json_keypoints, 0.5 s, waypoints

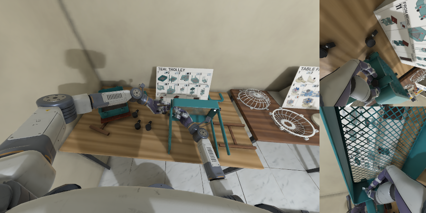R 578 -55 146, 30 84 45, 87 -5 -48, 0, tips 17 39 124, 17 52 126, 7 44 65, -10 43 57, -22 41 53. L 584 -8 159, 1 -100 0, -8 0 100, 26, tips 15 -27 124, 24 -68 125, 6 -67 126, -10 -42 59, -21 -39 55. Base. Head 5 49. Camera 127 7 678, 65 5 -76, 8 -100 0
{"right": {"points": [542.4, -156.2, 92.8, 569.1, -54.4, 151.3, 586.6, -55.4, 141.7], "thumb": [16.6, 38.8, 124.1], "index": [17.0, 52.5, 125.8], "middle": [6.8, 44.1, 65.4], "ring": [-9.8, 42.5, 57.5], "little": [-21.7, 40.8, 52.9]}, "left": {"points": [582.6, 111.7, 159.0, 581.8, -8.2, 182.0, 585.3, -8.3, 136.6], "thumb": [15.3, -26.9, 124.5], "index": [24.2, -67.9, 125.5], "middle": [5.9, -66.9, 125.7], "ring": [-9.6, -42.3, 59.5], "little": [-21.2, -39.1, 55.1]}, "base": [0.0, 0.0, 0.000], "head": [0.082, 0.859]}

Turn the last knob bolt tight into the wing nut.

{"right": {"points": [542.5, -156.4, 92.9, 569.2, -54.6, 151.4, 586.7, -55.6, 141.7], "thumb": [17.6, 45.0, 122.2], "index": [18.1, 44.6, 123.0], "middle": [6.8, 44.1, 65.3], "ring": [-9.8, 42.6, 57.1], "little": [-21.1, 41.0, 53.6]}, "left": {"points": [582.8, 109.1, 160.3, 598.8, -10.8, 177.1, 566.5, -11.0, 145.1], "thumb": [15.3, -25.8, 124.5], "index": [24.2, -66.9, 125.5], "middle": [5.8, -66.3, 125.9], "ring": [-9.7, -41.1, 64.7], "little": [-21.2, -39.2, 58.8]}, "base": [0.0, -0.2, 0.000], "head": [0.083, 0.859]}
